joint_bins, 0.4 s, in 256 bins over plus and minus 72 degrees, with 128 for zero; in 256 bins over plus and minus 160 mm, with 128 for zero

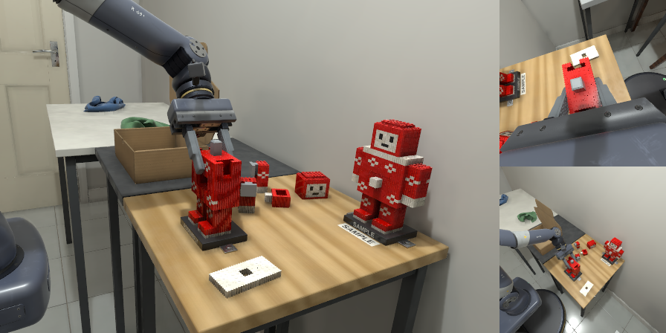R joints 1 21 97 -45 73 112, 432 -153 130, -6 -67 -74, -100 8 1, 48. Torso joints 355. Base. Camera 132 -676 321, 55 78 -30, 82 -56 6

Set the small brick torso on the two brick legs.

128 128 128 128 128 129 138 128 128 128 128
